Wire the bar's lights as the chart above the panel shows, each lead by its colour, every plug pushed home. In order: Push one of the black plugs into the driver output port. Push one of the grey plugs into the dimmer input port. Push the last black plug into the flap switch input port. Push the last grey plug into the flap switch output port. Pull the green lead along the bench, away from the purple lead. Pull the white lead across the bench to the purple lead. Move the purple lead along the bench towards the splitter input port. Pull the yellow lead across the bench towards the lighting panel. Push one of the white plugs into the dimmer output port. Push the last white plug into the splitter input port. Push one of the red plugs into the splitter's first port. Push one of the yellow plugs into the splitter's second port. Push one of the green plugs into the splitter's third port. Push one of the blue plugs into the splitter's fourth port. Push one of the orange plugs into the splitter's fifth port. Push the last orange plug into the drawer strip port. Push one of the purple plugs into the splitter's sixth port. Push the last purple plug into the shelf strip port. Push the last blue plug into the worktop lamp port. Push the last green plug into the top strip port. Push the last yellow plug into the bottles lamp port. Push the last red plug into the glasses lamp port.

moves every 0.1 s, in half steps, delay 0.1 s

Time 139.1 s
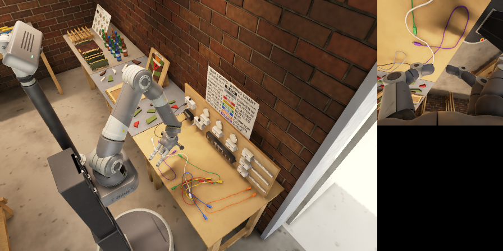C548 R470823480480597516437500422024t500475658i530625657m500523660r470625657e452664456

R542534490497546497500
R544534489497552497500
R546530489499554498500
R547528487497554497500
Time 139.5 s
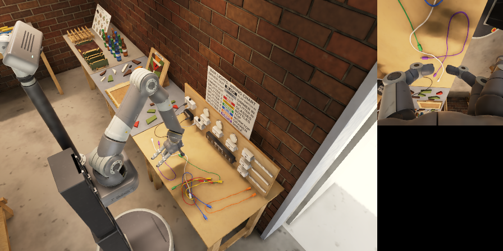C548 R479830479488597519414500449024t500475658i530625657m500523660r470625657e460669457

R546526489497554497500
R546528491496554499500
R546532489496552499500
R546548491496546499500
